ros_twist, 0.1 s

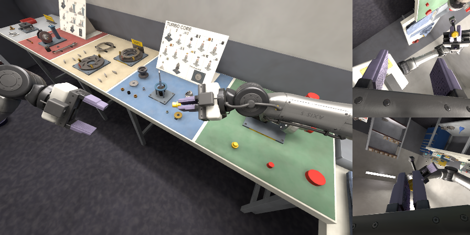R 523 -23 286, 21 91 -36, -87 0 -50, 9. L 470 221 292, -17 -84 -52, 55 -52 65, 69. Base. Head 0 52. Camera 235 0 595, 62 0 -79, 0 -100 0

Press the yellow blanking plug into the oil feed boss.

right_twist: {linear: {x: 0.000, y: 0.000, z: 0.000}, angular: {x: 0.00, y: 0.00, z: 0.00}}
right_gripper: {position: 0.000}
left_twist: {linear: {x: 0.085, y: -0.223, z: 0.002}, angular: {x: -0.59, y: 0.10, z: 0.24}}
left_gripper: {position: 0.040}
cmd_vel: {linear: {x: 0.000, y: 0.000}, angular: {z: 0.00}}
head: {pan: 0.00, tilt: 0.00}
